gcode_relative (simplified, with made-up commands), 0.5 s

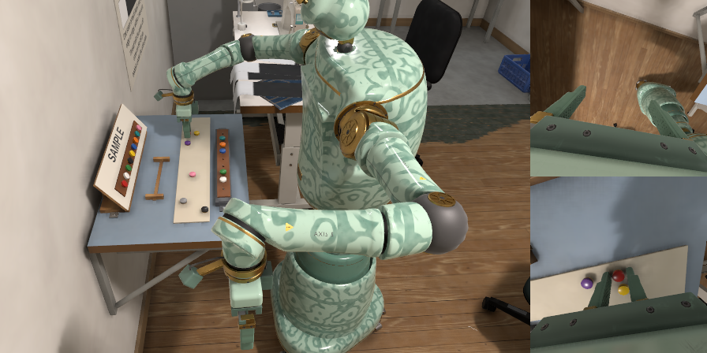R 492 -299 872, -1 0 -100, -3 -100 0, 28. L 365 546 1057, 0 0 -100, 0 -100 0, 110. Base. Camera 400 966 1712, -11 -76 -64, -99 12 3

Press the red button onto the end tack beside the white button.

T1 G91 G1 X-0.7 Y0.1 Z-1.1 A0.0 B0.0 C0.0 S0.0
